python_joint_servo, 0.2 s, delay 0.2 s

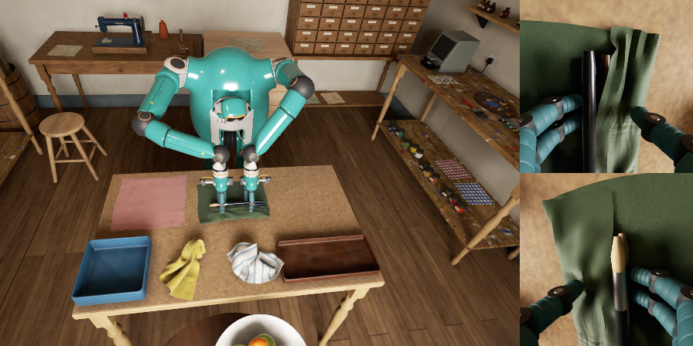R joints 81 38 -81 94 66 -74 -103, 497 -63 27, 25 1 -97, -97 1 -25, 47, tips 0 -32 145, 12 32 146, -12 32 146. L joints 114 28 -126 92 -85 37 84, 497 52 27, 24 -2 -97, 97 1 24, 49, tips 0 34 146, 12 -33 147, -12 -33 147. Torso joints 487. Base. Camera 1316 -81 1000, -71 14 -69, 13 99 7
right.servo_j([1.407, 0.661, -1.407, 1.647, 1.146, -1.294, -1.792])
right.gripper.move(0.047)
right.move_thumb(0.000, -0.032, 0.145)
right.move_index(0.012, 0.032, 0.146)
right.move_middle(-0.012, 0.032, 0.146)
left.servo_j([1.982, 0.491, -2.204, 1.610, -1.488, 0.652, 1.475])
left.gripper.move(0.049)
left.move_thumb(0.000, 0.034, 0.146)
left.move_index(0.012, -0.033, 0.147)
left.move_middle(-0.012, -0.033, 0.147)
torso.move(0.487)
base.move(0.000, 0.000, 0.000)

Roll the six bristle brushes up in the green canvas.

right.servo_j([1.430, 0.663, -1.376, 1.614, 1.249, -1.333, -1.853])
right.move_index(0.012, 0.030, 0.146)
right.move_middle(-0.012, 0.031, 0.146)
left.servo_j([1.971, 0.531, -2.144, 1.577, -1.357, 0.733, 1.319])
left.gripper.move(0.047)
left.move_thumb(0.000, 0.032, 0.146)
left.move_index(0.012, -0.030, 0.147)
left.move_middle(-0.012, -0.031, 0.147)
